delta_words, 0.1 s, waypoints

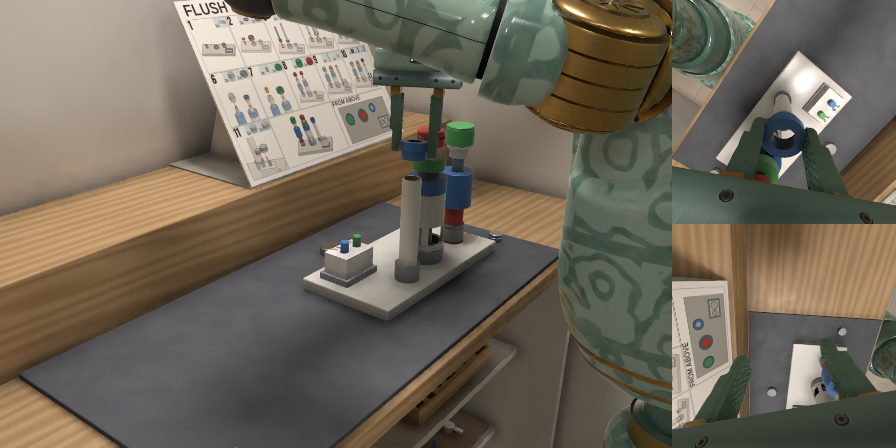R 182 184 1250, 0 100 0, 93 -1 -36, 68. L 106 255 913, -2 99 -12, -97 1 24, 36. Base. Camera 483, 0 38 93, 100 -1 0

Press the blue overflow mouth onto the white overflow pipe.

R right 1 L left 1 down 5 tipaway 0 close 36 B500500500
